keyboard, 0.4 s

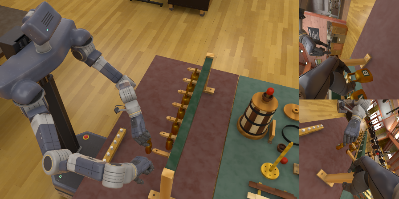R -20 951 439, 32 94 -11, 33 0 95, 18, tips 15 24 125, 15 70 125, 6 43 74, -10 40 66, -22 39 60. L -4 1013 642, 62 77 -14, 23 -1 97, 13, tips 16 -27 124, 15 -65 125, 7 -45 63, -10 -43 56, -22 -41 51. Base. Camera 1256, 0 75 66, 100 0 0

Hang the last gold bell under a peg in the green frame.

L> a3 r12 s39 e6 x13
